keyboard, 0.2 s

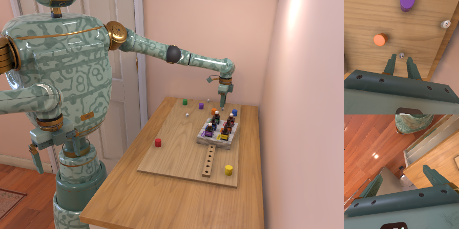R -345 498 668, 0 100 0, 66 0 75, 110. L 283 609 1338, 0 100 1, 37 -1 93, 29. Base. Camera 1526, 0 45 89, 100 0 0

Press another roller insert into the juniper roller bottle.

L> f1 s1
